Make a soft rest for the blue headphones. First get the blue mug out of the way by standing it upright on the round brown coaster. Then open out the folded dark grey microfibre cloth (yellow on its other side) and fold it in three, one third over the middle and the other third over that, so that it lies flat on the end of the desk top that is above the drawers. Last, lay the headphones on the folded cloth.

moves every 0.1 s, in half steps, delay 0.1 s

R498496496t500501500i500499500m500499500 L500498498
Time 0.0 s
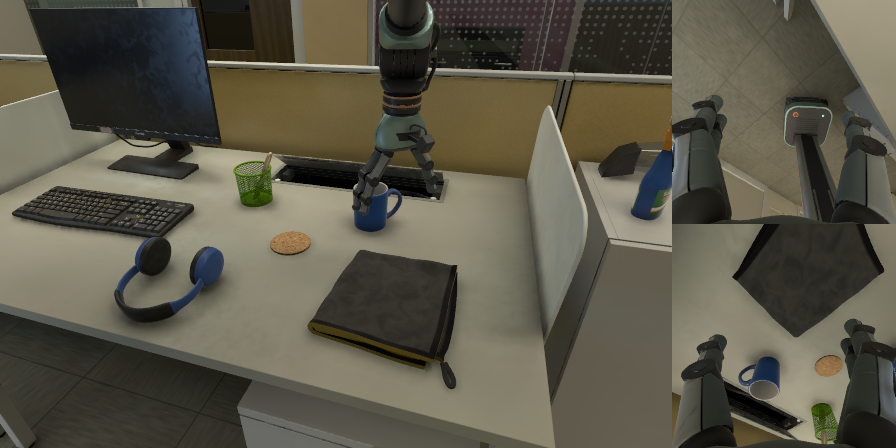C532 R522584413500600500411500455126t500425646i512574647m488574647e506472355 L274570377500600500589500545126t500575645i512426647m488426647e309526307

R496494504500508498500t500509500i500491500m500491500
R490490516500520496500t500512500i500488500m500488500
R484484528504530494500t500511500i500489500m500489500
R478480540508536492500t500502500i500499500m500499500
R476480544512538492500t500511502i500492502m500492502
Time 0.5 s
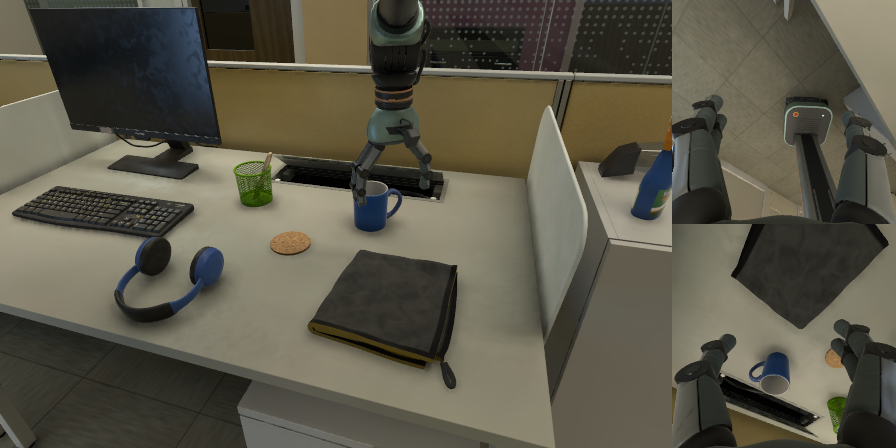C532 R520582418503600501404504471107t500437646i512561647m488561647e506474355 L275570377500600500589500545126t500575645i512426647m488426647e309526307

R476480546516540494500t500499499i500498499m500498499
R476480544518542496500t500501499i500498499m500498499
R478480542522544496500t500503500i500498500m500498500
R478480544524544498500t500518501i500488501m500488501
R476480544526540498500t500499500i500501500m500501500
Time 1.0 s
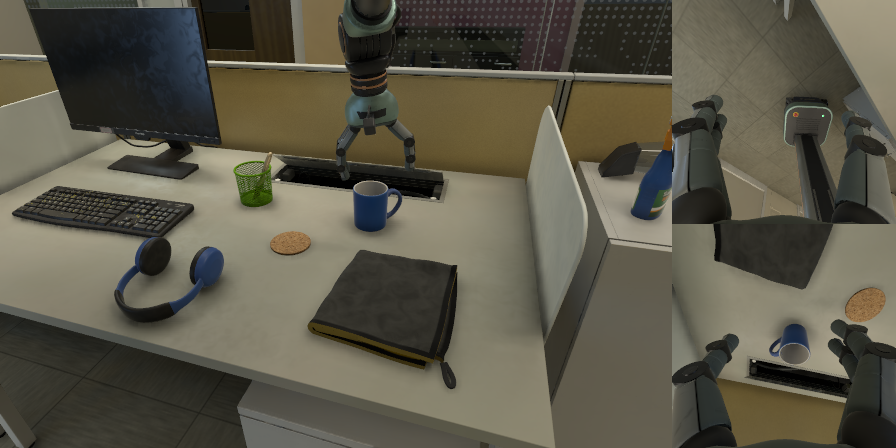C532 R514577432512598515401510511100t500441646i512558647m488558647e505475356 L275570377500600500589500545126t500575645i512426647m488426647e309526307

R476480542528538500500
R478480542532536502500
R480484536530532500500
R484486528528526500500t500499499
R490490516520518500500
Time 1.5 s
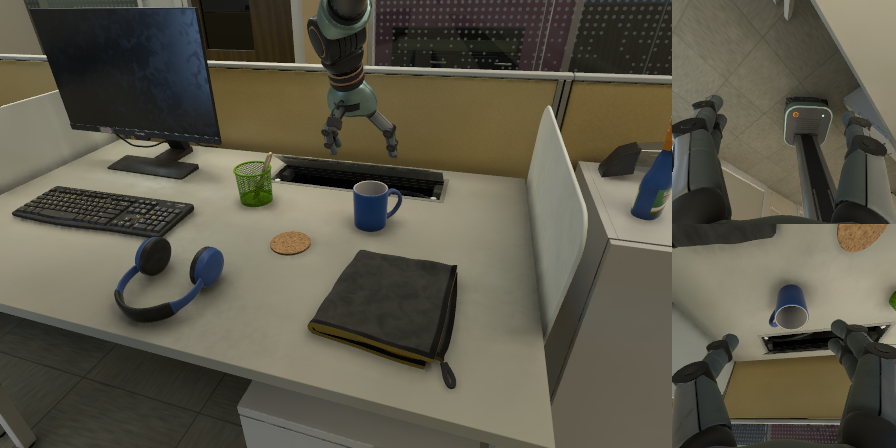C532 R508573443519592533409503542103t500439646i512559647m488559647e505476356 L274570377500600500589500545126t500575645i512426647m488426647e309526307

R496494504
hold
hold
hold
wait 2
R498494494
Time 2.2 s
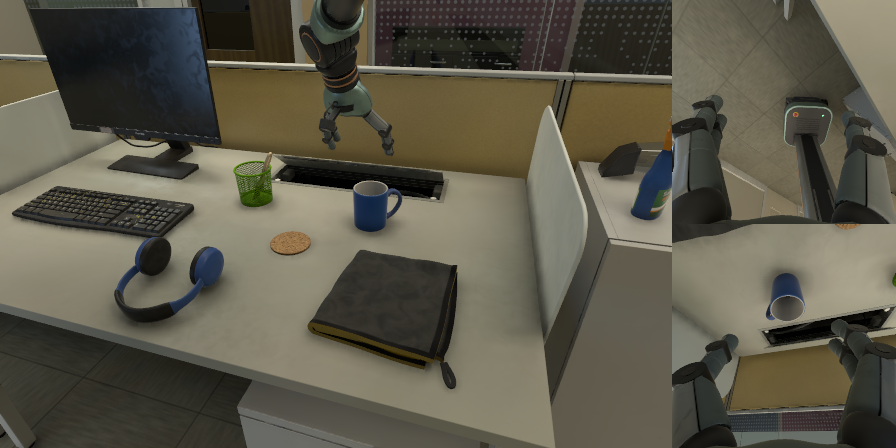C532 R507572446522589539413499549103t500439645i512559647m488559647e504477356 L275570377500600500589500545126t500575645i512426647m488426647e309526307

R498492492
hold
hold
hold
R500498496 L498500496
R500508496e500514498 L498510496e500512500
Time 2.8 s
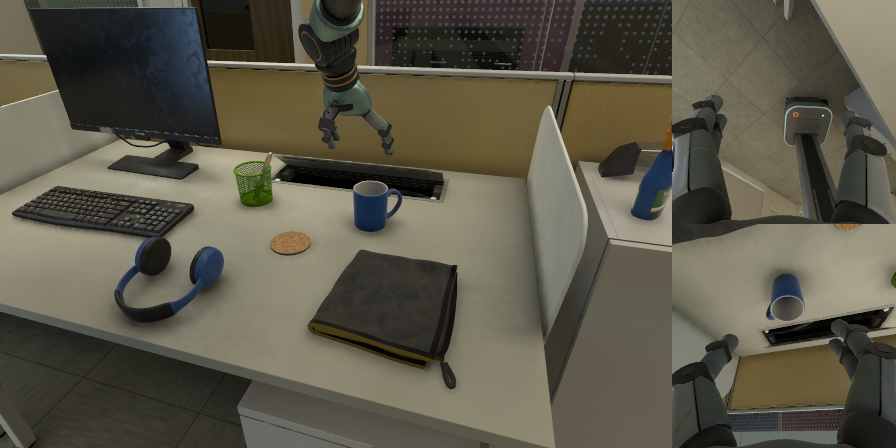C532 R507572445522589539413499549103t500439645i512559647m488559647e505475357 L275570377500600500589500545126t500575645i512426647m488426647e309526307

R500524496e500530500 L500526496e500528502
R498538498e498548496 L500542498e500540502
R498548498e498566492 L500550500e500542502
R500550498e496568490 L500550498e500542500
R500544496e498554496 L500544496e500542500
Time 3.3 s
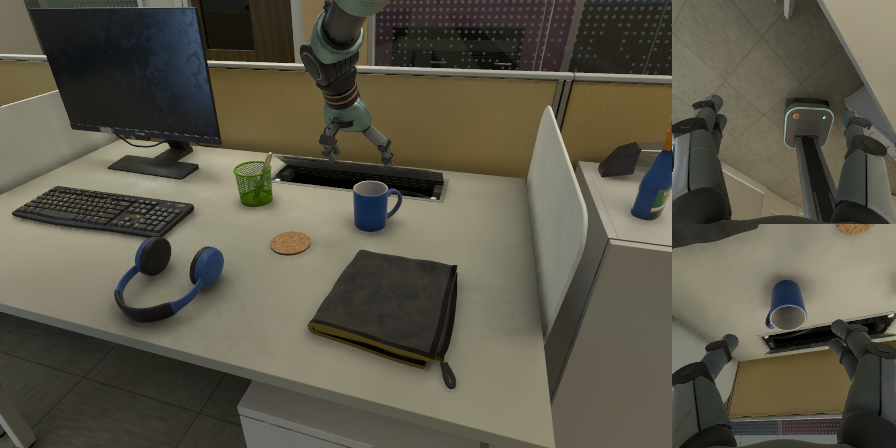C532 R507579445522589539413499549103t500439645i512559647m488559647e505485356 L274577377500600500589500545126t500575645i512426647m488426647e309534307

R498534496e500540500 L498538496e500540502
R498534496e500540500 L498538496e498540502
R500528498e502524506 L498530498e498538502
R500514498e504504510 L500516498e498528504
Re502498504
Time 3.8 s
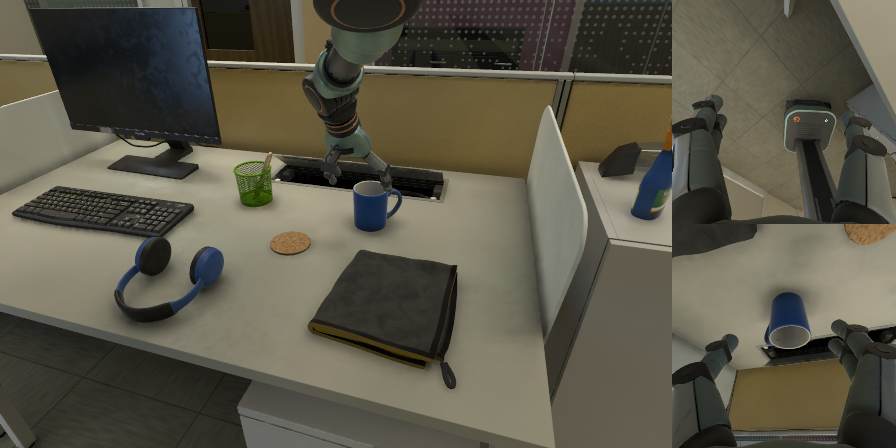C532 R507592445522589539413499549103t500439645i512559647m488559647e505496356 L274590377500600500589500545126t500575645i512426647m488426647e309545306

hold
hold
hold
R506512510508500496500
R512528528514500492500
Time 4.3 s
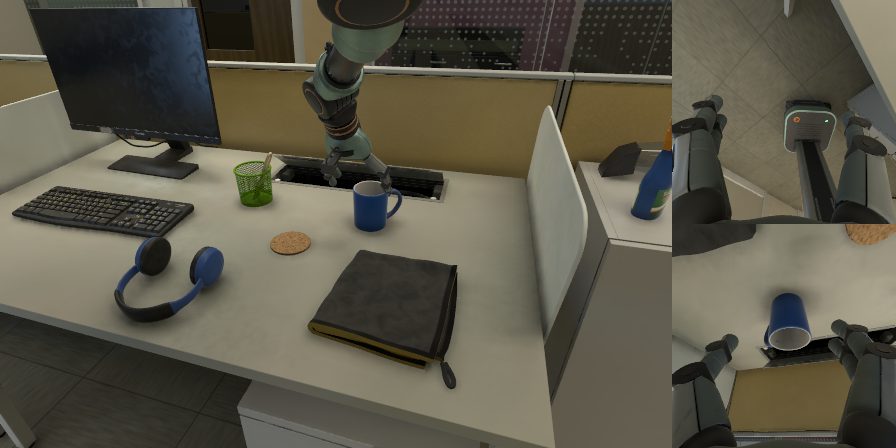C532 R507592445522589539413499549103t500439645i512559647m488559647e505496357 L275591377500600500589500545126t500575645i512426647m488426647e309547307

R516546542518502492500
R520554548518502492500
R518558544516502490500
R518554538512502490500
R516546530508502492500
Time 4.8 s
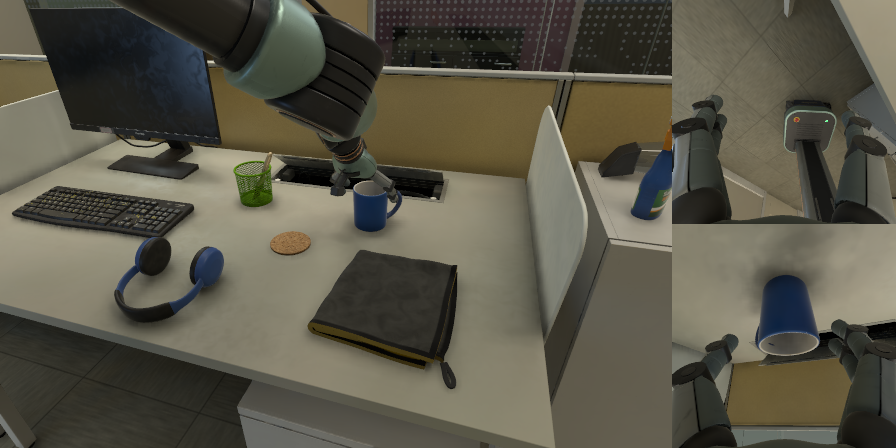C532 R512603456527582550414498550103t500439645i512560647m488560647e492523355 L275591377500600500589500545126t500575645i512426647m488426647e309547307

R512536522
R506518510
R502504502502502498500
hold
R500496496t500505500i500497499m500497499
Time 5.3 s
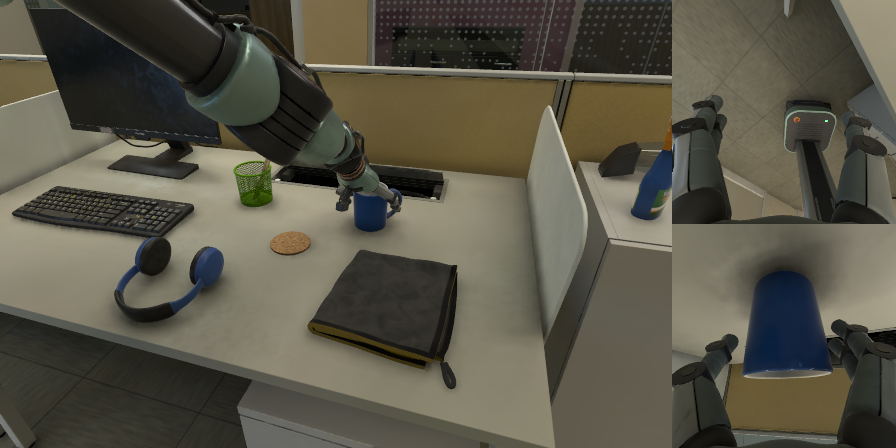C532 R515613463532578553414500551103t500439645i512560647m488560647e480530362 L274591377500600500589500545126t500575645i512426647m488426647e309547307

Rt500513500i500489499m500489499
Ri500489500m500489500
Rt500509500i500487500m500487500 L498498498
Rt500504500i500487500m500487500
Rt500503500
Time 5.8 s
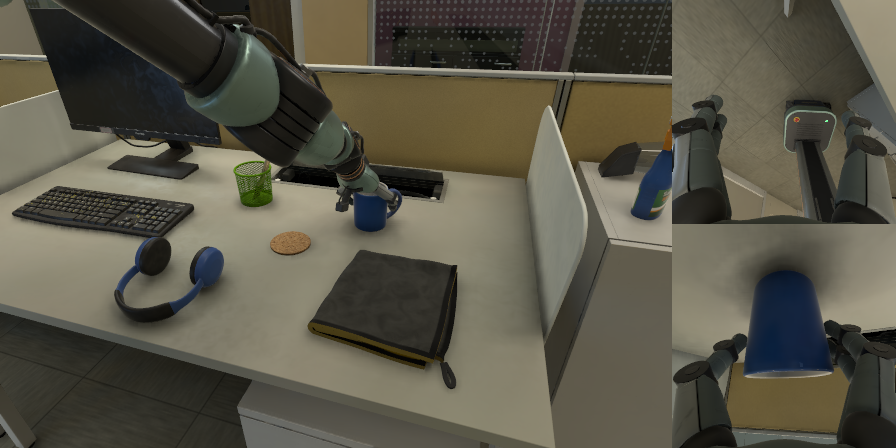C532 R515613462532578553414500552081t500451645i512549647m488549647e480530362 L274591377500600500589500545126t500575645i512426647m488426647e309547307

Rt500505500i500502500m500495500
Rt500496500i500499500m500499500
Rt500505500i500493500m500494500
Rt500513500i500485499m500487499
Rt500521498i500481498m500482498
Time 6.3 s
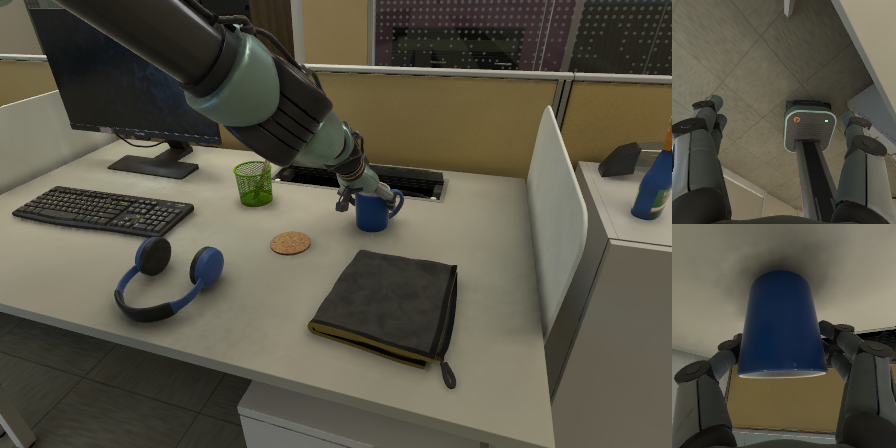C532 R515613462532578553414500552072t500452645i512542647m488540646e480530362 L274591377500600500589500545126t500575645i512426647m488426647e309547307

Ri500483498
Rt500524497i500480497m500481497
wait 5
R496496500
hold
hold
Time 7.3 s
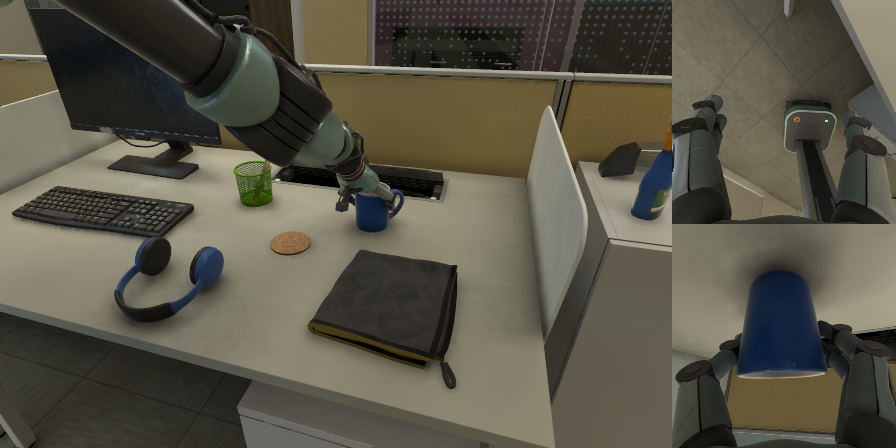C532 R515613463532578553414500552069t500453645i512541647m488538647e480531362 L274591377500600500589500545126t500575645i512426647m488426647e309547307

hold
R502472496502486500500
R498450494502472498500
R476442486502462498500
R444450472498454500500
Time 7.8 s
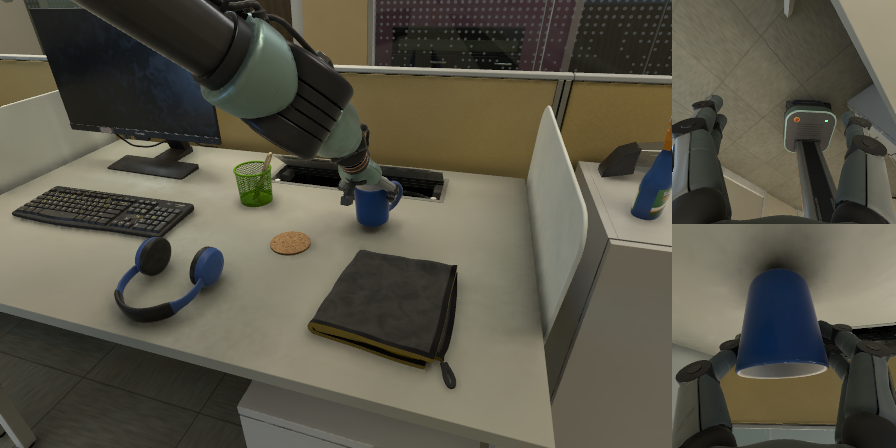C532 R514607462525578558408500540068t500454645i512541647m488537647e486527358 L274591377500600500589500545126t500575645i512426647m488426647e309547307

R422468462498450500500
R416488462500454500500
R414496462500456502500
R412496462500456502500i500479497m500485497
R416494462500460500500
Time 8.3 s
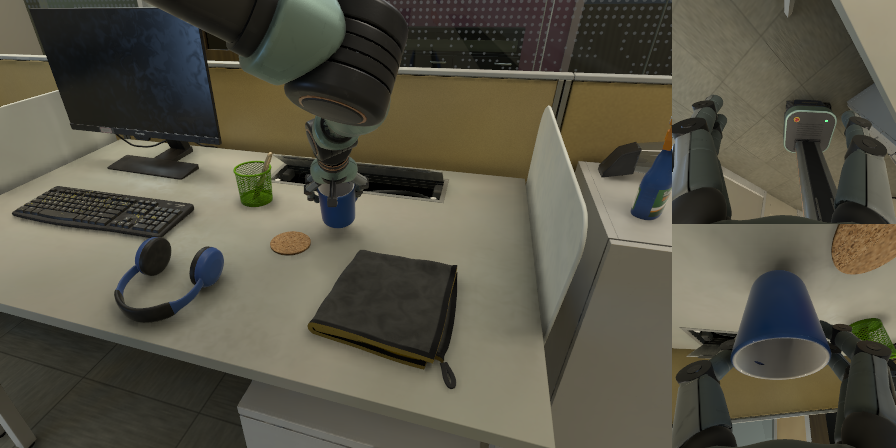C532 R492603453498578562400500497067t500454645i512541647m488535647e499516349 L274591377500600500589500545126t500575645i512426647m488426647e309547307

R414496460500460500500
R420498462500464500500
R426504466500470500500
R454516478500482500500
R480526490500490500500
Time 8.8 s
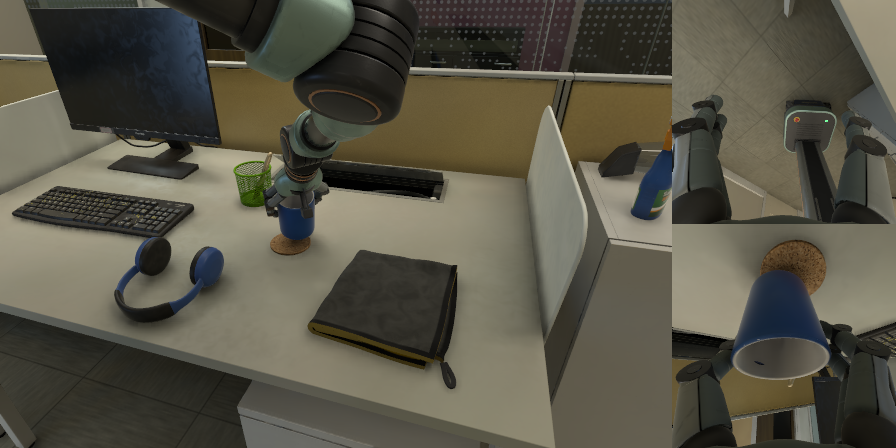C532 R471604444479578559406500465067t500454646i512541647m488535647e501515345 L274591377500600500589500545126t500575645i512426647m488426647e309547307

R494528496
R498526496500498500500
R500516496500498500500
hold
hold
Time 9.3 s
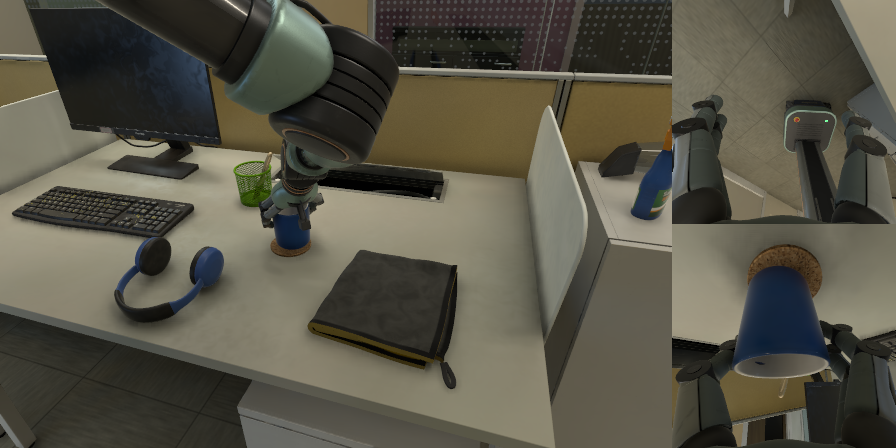C532 R469610444476578558408500462067t500454645i512541646m488535647e497523343 L274591376500600500589500545126t500575645i512426647m488426647e309547307

hold
R498496498
R492488502
R488494508
R488500508
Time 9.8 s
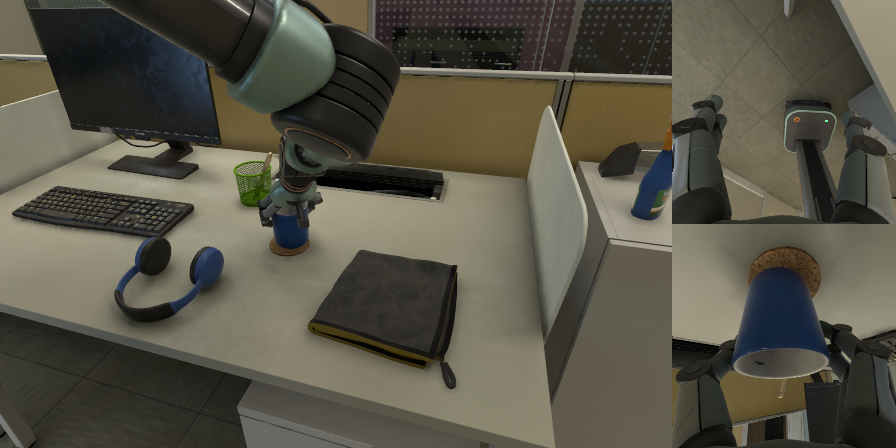C532 R468609445476578557408500462067t500454645i512541647m488535647e497523343 L275591377500600500589500545126t500575645i512426647m488426647e309547307

R492502502
hold
hold
hold
Rt500517498i500484498m500489498
R498500498t500506500i500495500m500496500
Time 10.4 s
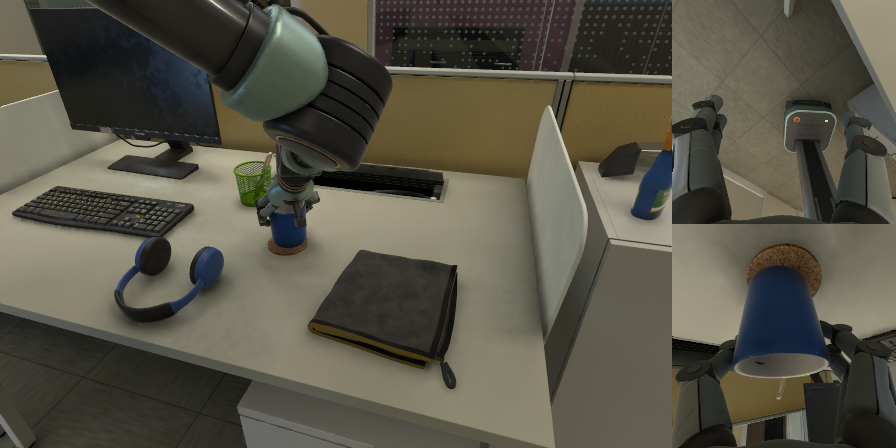C532 R467610446476578557408500462067t500454645i512541647m488535647e495525344 L274591377500600500589500545126t500575645i512426647m488426647e309547307

Rt500499500i500501500m500501500
Rt500498500i500502500m500502500
Rt500497500i500503500m500503500
Rt500496500i500504500m500504500
Rt500488500i500513500m500518500
